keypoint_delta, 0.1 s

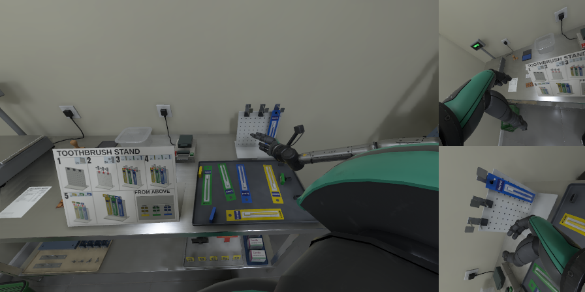R 167 395 561, -75 2 66, 58 51 64, 36, tips 15 21 124, 24 72 125, 7 72 125, -10 40 66, -21 39 60. L -487 118 153, 0 100 0, 52 0 -85, 96, tips 15 12 123, 21 -106 124, 4 -106 125, -13 -107 122, -28 -104 102. Base. Head -31 39. Camera 603, 0 63 78, 100 0 0

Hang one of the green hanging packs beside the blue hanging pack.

R480489505482495461463507465t500500500m500500500r500500500l500500500 L500500500 B500500500
